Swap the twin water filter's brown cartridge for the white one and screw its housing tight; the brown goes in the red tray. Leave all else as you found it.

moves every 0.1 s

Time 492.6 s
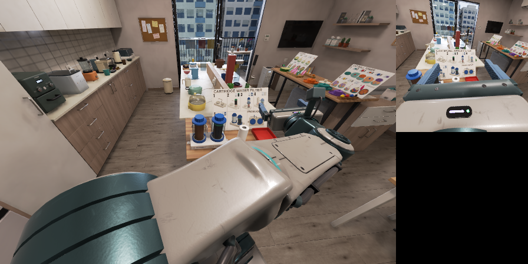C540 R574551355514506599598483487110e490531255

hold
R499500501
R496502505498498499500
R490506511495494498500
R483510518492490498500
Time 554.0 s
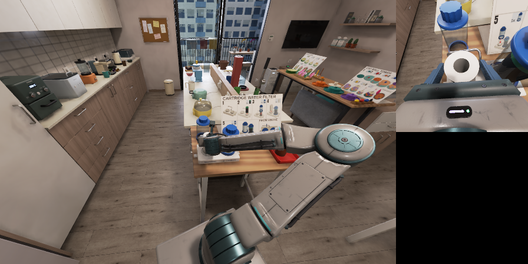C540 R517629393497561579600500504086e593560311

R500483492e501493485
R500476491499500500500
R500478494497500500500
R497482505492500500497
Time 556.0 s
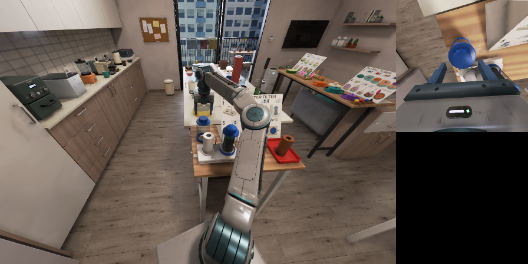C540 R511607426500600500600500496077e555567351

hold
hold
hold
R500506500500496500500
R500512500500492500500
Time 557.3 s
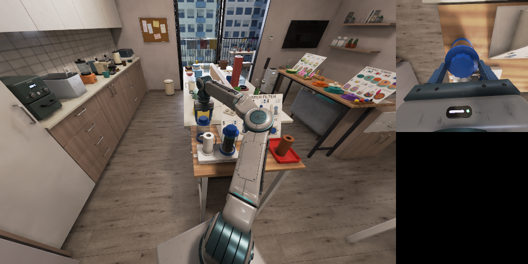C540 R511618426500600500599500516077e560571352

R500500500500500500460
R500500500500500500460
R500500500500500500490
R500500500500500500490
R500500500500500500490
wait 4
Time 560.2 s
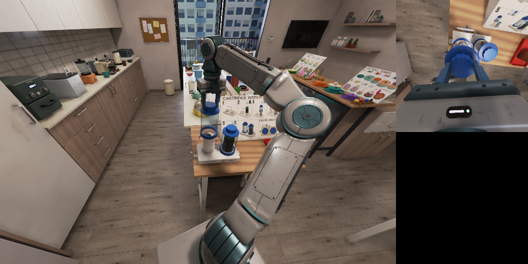C540 R517575387500600501594500534053e570548323

R501524500499488500500
R501531499499486500500
R500538499500484500500
R500541500500484500500
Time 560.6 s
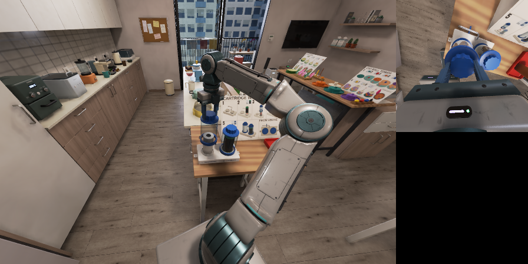C540 R517588387500600500586500552053e576554325

R500539500500487500500
R500534500500491501500
R500524500500494501500
R500516500500495500500
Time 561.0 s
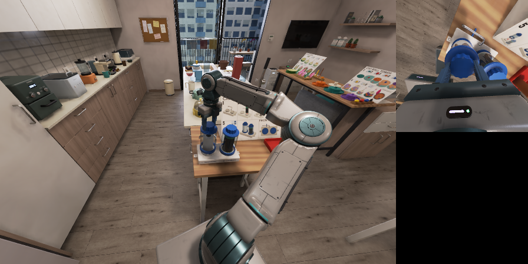C540 R517603387499600500577500564053e582560328

R500512500500496500500
R500510500500497500500
R500505500
hold
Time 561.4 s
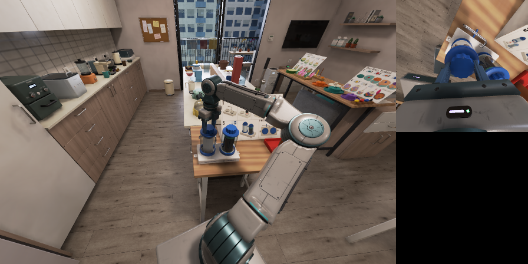C540 R517607387499600500574501567053e583563329

hold
R499501499500522499500e496492495
R499501499500545500500
R499501499500555500500
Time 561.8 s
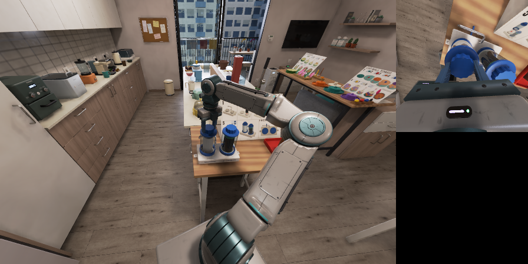C540 R517607387499600500591501542053e581559326

R499501499500556500500
R499501499500556500500
R499501499500556500500e483476484
R499502499500556501500
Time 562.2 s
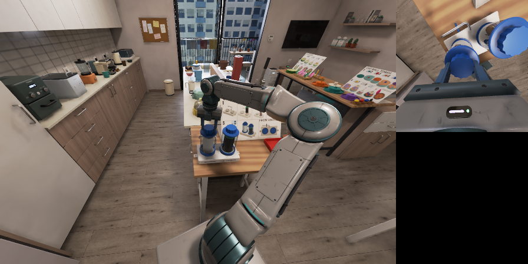C540 R517607387500600500593500463053e574548320

R499502499500556501500
R499502499501556501500
R499502499501556501500
R499502499501556500500
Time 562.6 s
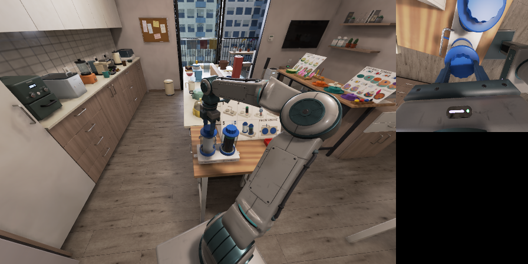C540 R517607387500600499538499407053e564539313

R499502499501556500500e474483486
R499502498501556500500
R499503498501556500500
R499503498501556500500e475488489
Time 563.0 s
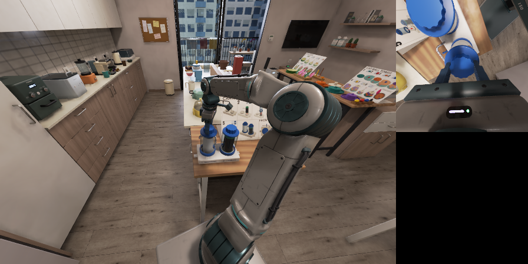C540 R517607387499600499459499409053e554532308

R499503498501556500500
R499503498501556499500
R499503497501556499500e481493493
R499503497501556499500
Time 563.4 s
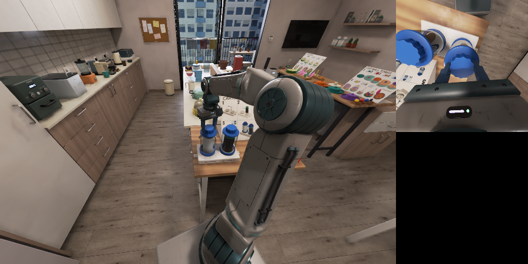C540 R517607387499600499406499466053e545529305

R499503497501557499500
R498503497501557499500
R498502497501556499500
R498502497500556499500e491497497
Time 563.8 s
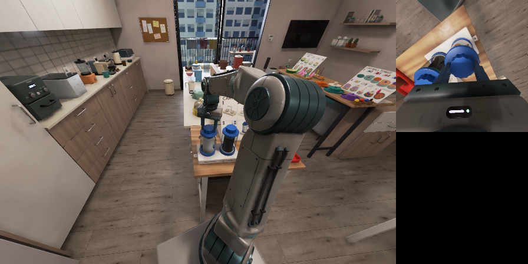C540 R517607387499600500411499545053e539527304

R498502497500556499500
R498502497500556499500
R498502497500556499500
R498502497500556499500
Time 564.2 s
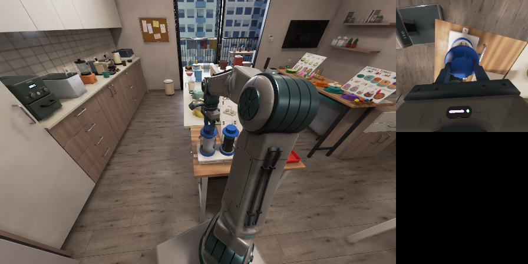C540 R517607387499600500471500596053e536527303

R498502497500556499500
R498502498500556499500e496500499
R498502498500556499500
R498502498500556499500
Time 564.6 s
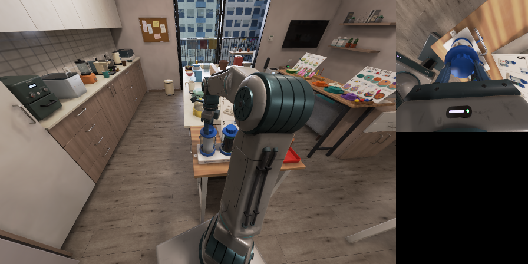C540 R517607387499600500549500587053e533526303

R498502498500552499500
R498502498500533499500
R498502498500513499500
hold
